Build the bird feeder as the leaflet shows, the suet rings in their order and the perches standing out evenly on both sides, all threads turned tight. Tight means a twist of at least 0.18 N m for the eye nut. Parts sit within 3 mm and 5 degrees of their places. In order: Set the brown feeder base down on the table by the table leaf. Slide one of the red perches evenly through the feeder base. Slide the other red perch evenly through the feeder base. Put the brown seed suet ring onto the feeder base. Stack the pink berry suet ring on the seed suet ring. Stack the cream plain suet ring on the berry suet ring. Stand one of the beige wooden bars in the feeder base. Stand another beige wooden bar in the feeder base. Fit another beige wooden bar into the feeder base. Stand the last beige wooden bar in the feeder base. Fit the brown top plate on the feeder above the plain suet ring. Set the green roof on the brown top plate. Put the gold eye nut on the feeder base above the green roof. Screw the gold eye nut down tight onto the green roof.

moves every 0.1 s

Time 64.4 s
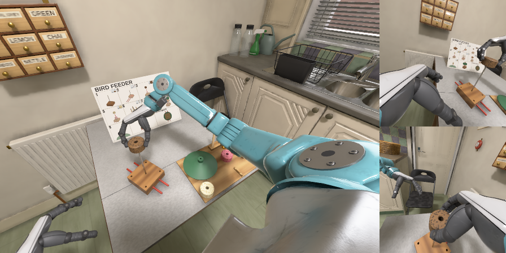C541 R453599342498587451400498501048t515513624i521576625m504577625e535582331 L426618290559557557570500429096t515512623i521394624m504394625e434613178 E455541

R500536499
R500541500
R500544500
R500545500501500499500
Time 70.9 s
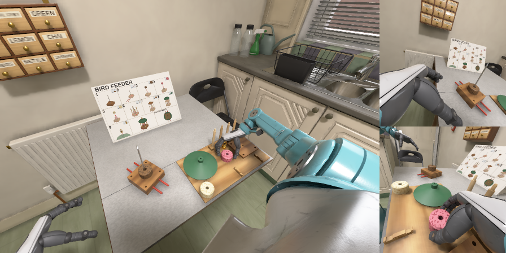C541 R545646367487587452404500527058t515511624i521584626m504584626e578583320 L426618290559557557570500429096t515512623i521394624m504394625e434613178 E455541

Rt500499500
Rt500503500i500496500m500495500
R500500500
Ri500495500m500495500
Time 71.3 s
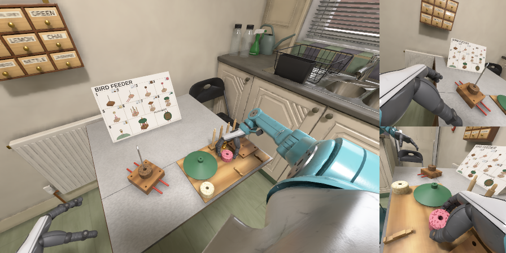C541 R545646367487587452404500527052t515513625i521580626m504580626e578583320 L426618290559557557570500429096t515512623i521394624m504394625e434613178 E455541

Rt499500500i500500499m500499500
Rt500505499i500497499m500498499
Rt500511499i500494500m500496499
Rt501514499i500492500m500495499
hold
R500498500t501514498i500491499m501494499
R500494500
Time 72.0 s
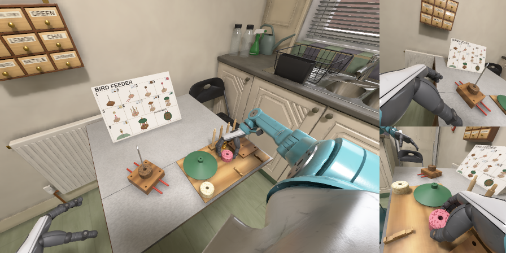C541 R545645367487587452404500527050t515515625i521579626m504580625e578583320 L426618290559557557570500429096t515512623i521394624m504394625e434613178 E455541

R500490500
R500490500
R500492500
R500495500
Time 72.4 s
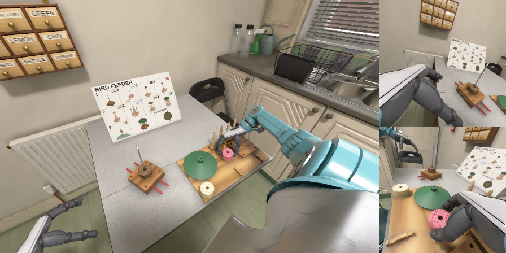C541 R545642367487587452404500527049t515515624i522579626m504580625e581582319 L426618290559557557570500429096t515512623i521394624m504394625e434613178 E455541

hold
hold
hold
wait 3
R498491498
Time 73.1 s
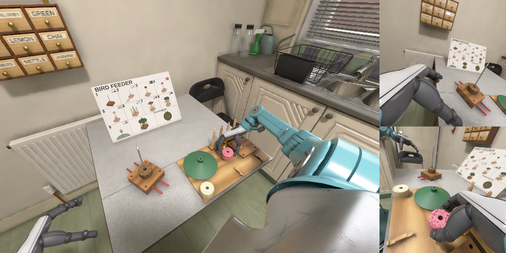C541 R545641367487587452404500527049t515515624i522579626m504580625e581582319 L426618290559557557570500429096t515512623i521394624m504394625e434613178 E455541

R496481495
R490471489e522489491
R484464484499500500500e523487489
R478459483
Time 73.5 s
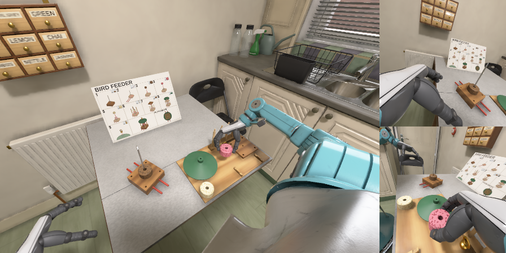C541 R540628362487587452404501527049t515515624i522579626m504580625e589579315 L426618290559557557570500429096t515512623i521394624m504394625e433613178 E455541

R473457485
R467458489t502514498m500494499
R462460493499500501500
R458465497
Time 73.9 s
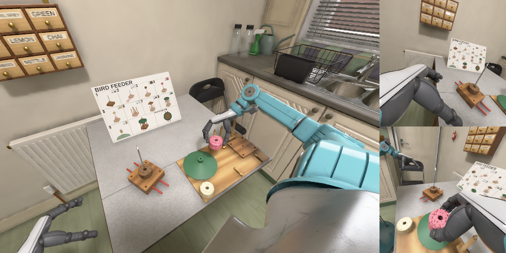C541 R525610357487587452404501527049t516515624i522579626m504579625e591574315 L426618290559557557570500429096t515512623i521394624m504394625e434613178 E455541

R455469498
R452473497
R450477495
R449480493
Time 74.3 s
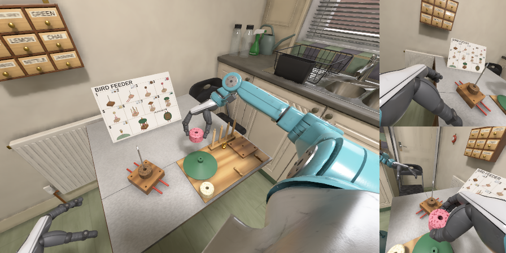C541 R504599356488586451404501526049t516515624i522579626m504579625e584572324 L426618290559557557570500429096t515512623i521394624m504394625e434613178 E455541

R448482491500500501500
R448484489
R448486486500500501500
R448488485
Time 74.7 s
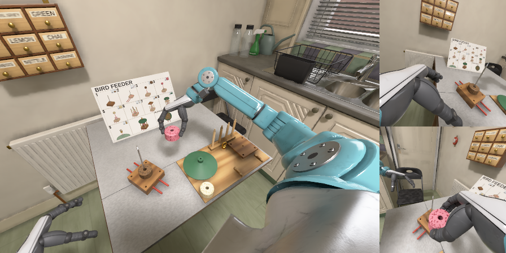C541 R482593351487586451403501526049t516515624i522579626m504579625e569575330 L426618290559557557570500429096t515512623i521394624m504394625e434613178 E455541

R448489484
R449491483
R451493483
R459498485
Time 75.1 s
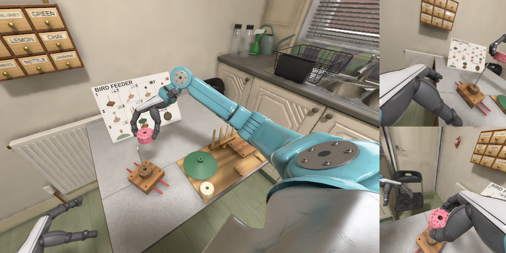C541 R460590344487586451403501526049t516515624i522579626m504579625e551577334 L426618290559557557570500429096t515512623i521394624m504394625e434613178 E455541

R468502488
R482508494
R493511498
R499509500
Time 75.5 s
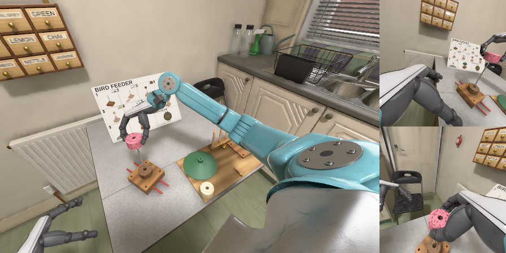C541 R453593342487586451404500526049t516515624i522579626m504579625e544579333 L426618290559557557570500429096t515512623i521394624m504394625e434613178 E455541

hold
hold
hold
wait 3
R501505500
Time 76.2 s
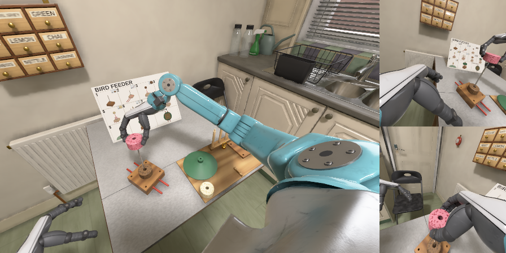C541 R454594342487586451404500526049t516515624i522579626m504579625e544580333 L426618290559557557570500429096t515512623i521394624m504394625e434613178 E455541

R501511501500500501500
R501515501
R500519500
R500528500
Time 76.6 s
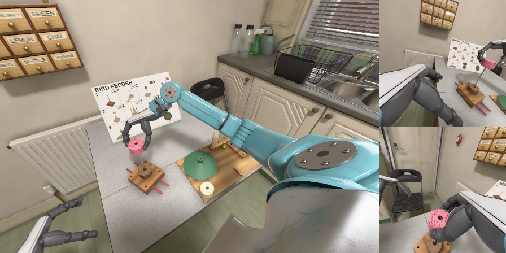C541 R454601342486586451404499526049t516515624i522579626m504579625e545582331 L426618290559557557570500429096t515512623i521394624m504394625e434613178 E455541

R500537500
R500543500
R500545499
R500542499
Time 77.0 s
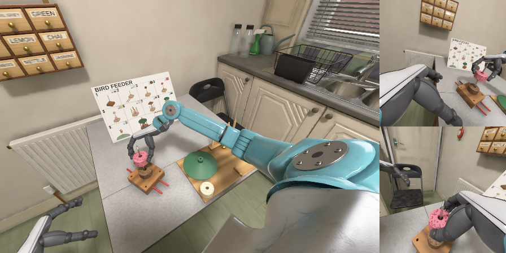C541 R454617342486586451404499526049t516515624i522579626m504579626e546588327 L426618290559557557570500429096t515512623i521394624m504394625e434613178 E455541

R500537499
R500527500
R501518500
R500509500
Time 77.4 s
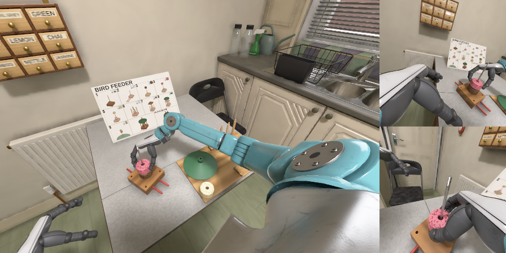C541 R454630342486586451403499526049t516515624i522579626m504579626e545592324 L426618290559557557570500429096t515512623i521394624m504394625e434613178 E455541

hold
hold
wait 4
Rt500507499i499496499m500497499
Rt500499500i500499500m500499500
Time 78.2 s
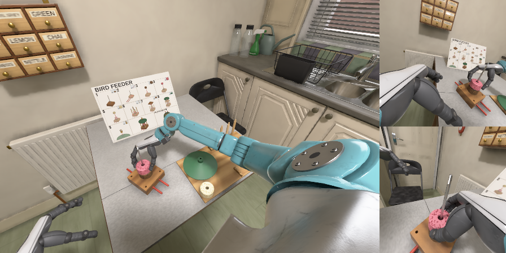C541 R454630342486586451404499526050t516514624i521579625m504579625e545592324 L426618290559557557570500429096t515512623i521394624m504394625e434613178 E455541

Ri500501500m500501500
Rt500499500i500502500m500502500
Rt500499500i500503500m500503500
Rt500498500i500503500m500503500
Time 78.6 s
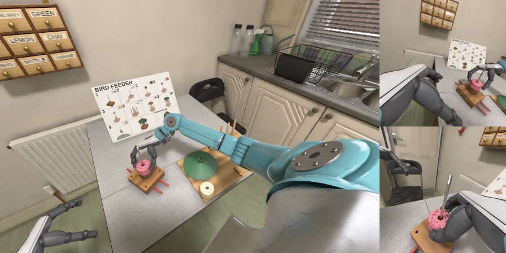C541 R454630342486586451404499526055t516512624i521581625m504582626e545592324 L426618290559557557570500429096t515512623i521394624m504394625e434613178 E455541

Rt500494500i500506500m500505500
Rt500495500
Ri500503500
R500501500t499499500
R501496503
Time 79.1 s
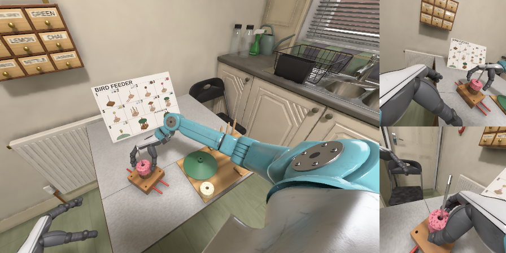C541 R454630342486586451404499526064t516507624i521586626m504586626e545592324 L426618290559557557570500429096t515512623i521394624m504394625e434613178 E455541

R502487507
R504480512t500498500i500502500m500502500
R506477513
R515479512t500499500
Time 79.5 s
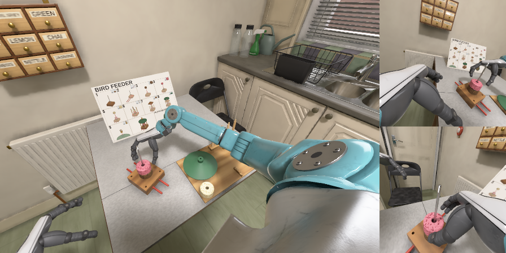C541 R455623346486586451404499526067t515506624i521588626m504588626e546589326 L426618290559557557570500429096t515512623i521394624m504394625e434613178 E455541

R528484511
R539491506
R546498499500500499500
R548504491
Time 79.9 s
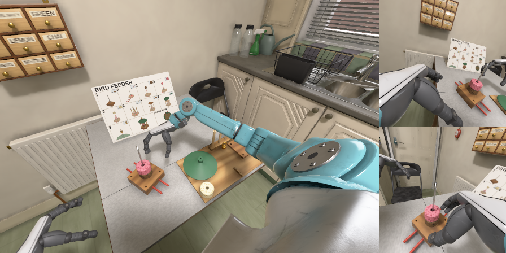C541 R471619348486586452404499527068t515506624i521588626m504588625e559586326 L426618290559557557570500429096t515512623i521394624m504394625e434613178 E455541

R547510485
R545514480e549489485
R543515478
R542515477
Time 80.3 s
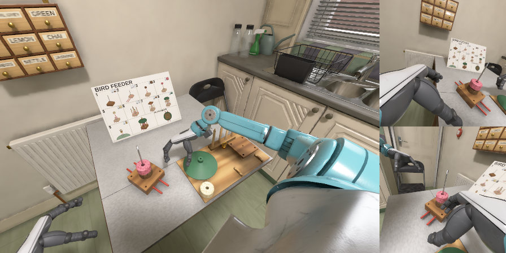C541 R488623341486587452404500527068t515506624i521588626m504588625e580581320 L426618290559557557570500429096t515512623i521394624m504394625e433613178 E455541

R542516477
R542517477500500499500
R542518477
R537517479
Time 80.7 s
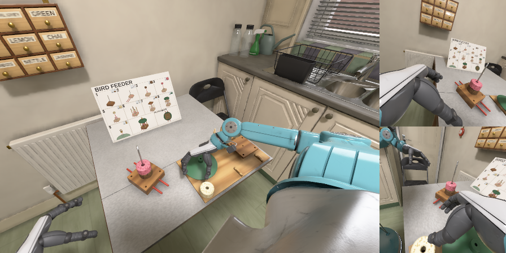C541 R508630330486587452404500527068t515506624i521588626m504588625e596574310 L426618290559557557570500429096t515512623i521394624m504394625e434613178 E455541

R530515483
R520513489
R510513494
R504510498
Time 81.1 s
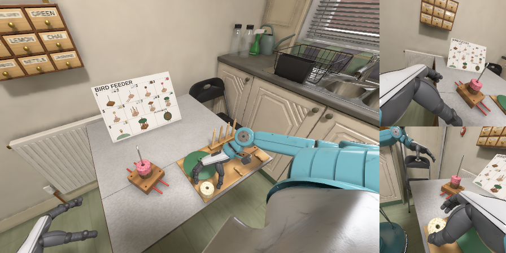C541 R517636325487587452404500527068t515506624i521588626m504588625e601574302 L426618290559557557570500429096t515512623i521394624m504394625e433613178 E455541

R501505499
R500502499
hold
hold
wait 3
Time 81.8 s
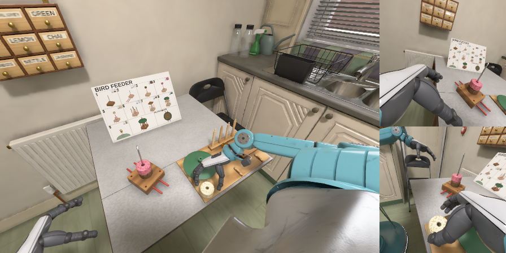C541 R517638325487587452404500527068t515506624i521588626m504588625e601575302 L426618290559557557570500429096t515512623i521394624m504394625e434613178 E455541

R500508500
R499516500t500503500i500498500m500497500
R499519500t500505500i500496500m500495500
R500516500i500496500
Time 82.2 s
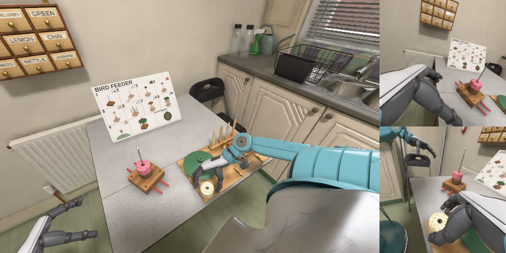C541 R517643325487587452404500527063t515508624i521586626m504586626e599578302 L426618290559557557570500429096t515512623i521394624m504394625e434613178 E455541

R500510500i500498500m500499500
Rt500507500i500495500m500498500
Rt500502500i500499500m500499500
R500500500t500501500i500498500m500497500
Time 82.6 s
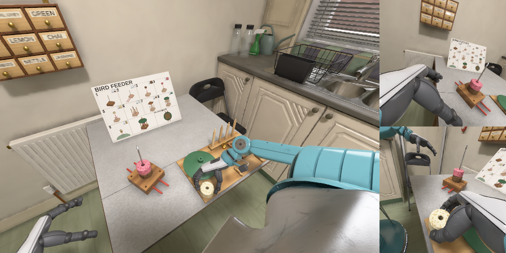C541 R517646325487587452404500527054t515513625i521582626m504583626e598580301 L426618290559557557570500429096t515512623i521394624m504394625e434613178 E455541

Rt500504500i500495500m500495500
Rt500504500i500495500m500495500
Rt500499500i500495500m500500499
Rt500503500i500499500m500499500
Rt500509499i500496499m500497499
Rt501515498i499493499m500495499
hold
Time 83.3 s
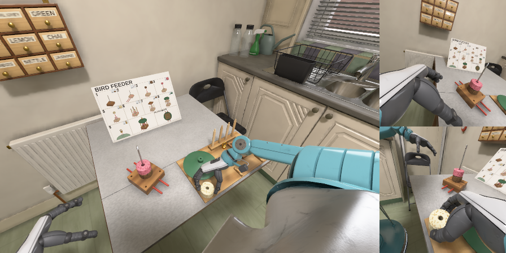C541 R517646325487587452404500527050t515514624i521579625m504580625e598580301 L426618290559557557570500429096t515512623i521394624m504394625e434613178 E455541

R500499500t501514498i500491499m500494499
R500495500i500491499
R500492500
R500490500
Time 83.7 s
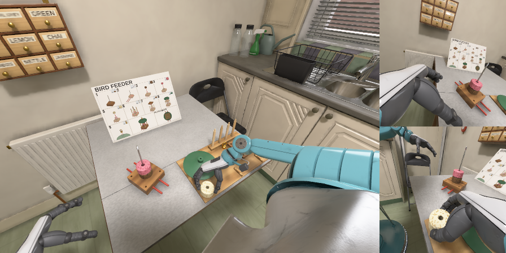C541 R517644325487587452404500527049t515515624i521579625m504580625e599579301 L426618290559557557570500429096t515512623i521394624m504394625e434613178 E455541

R500491500
R500494500
R500497501
hold
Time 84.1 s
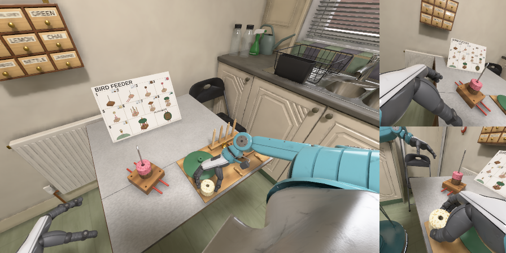C541 R517641325487587452404500527049t515515624i521579625m504580625e600577302 L426618290559557557570500429096t515512623i521394624m504394625e434613178 E455541

hold
hold
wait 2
R497492500
R493483501
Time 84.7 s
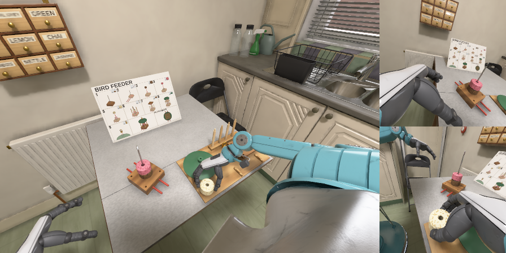C541 R516639325487587452404500527049t515515624i521579625m504580625e600577302 L426618290559557557570500429096t515512623i521394624m504394625e434613178 E455541

R485474503
R476468505
R470462506500500501500
R468458506
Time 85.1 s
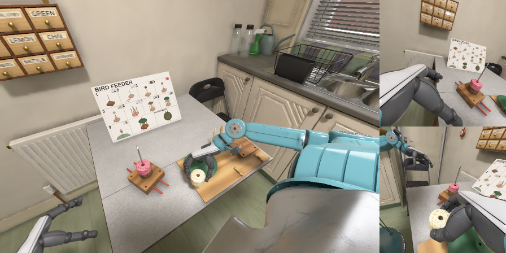C541 R506625327487587452404500527049t515515624i521579625m504580625e598572309 L426618290559557557570500429096t515512623i521394624m504394625e434613178 E455541

R467456507
R467456508
R469456508
R469456508
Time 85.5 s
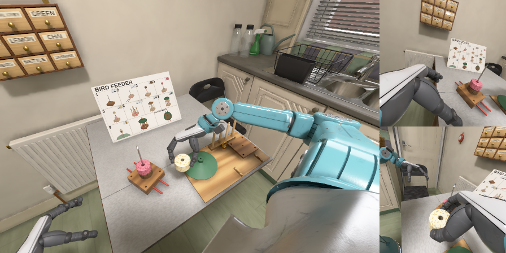C541 R492606330487587452404500527049t515515624i521579625m504580625e590568321 L426618290559557557570500429096t515512623i521394624m504394625e434613178 E455541

R466457509
R463460510
R458468512
R453476513501500501500
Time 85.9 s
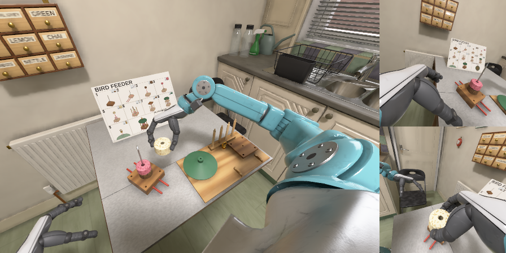C541 R476591335487587452404500527049t515515624i521579625m504580625e573572330 L426618290558557557570500429096t515512623i521394624m504394625e434613178 E455541

R450486513
R451494513
R459501511
R469506508
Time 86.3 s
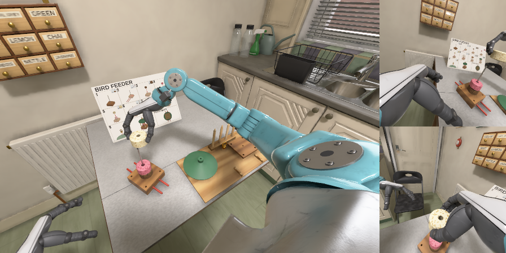C541 R457589340487587452404500526049t515515624i521579625m504580625e551575335 L426618290559557557570500429096t515512623i521394624m504394625e434613178 E455541

R483510505t499514498
R494512502
R499508501
hold
